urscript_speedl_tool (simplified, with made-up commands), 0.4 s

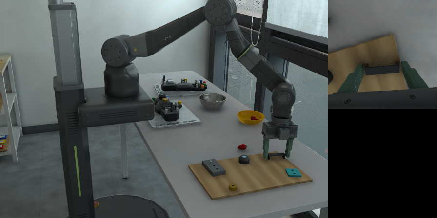R 407 608 1140, 0 100 0, 100 0 9, 72. Base. Camera 637, 0 35 94, 100 0 0

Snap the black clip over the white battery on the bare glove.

speedl(in_tool([-0.001, -0.001, 0.001, 0.00, 0.00, 0.00]), a=5)
rq_move(172)
set_base([0.000, 0.000, 0.000])
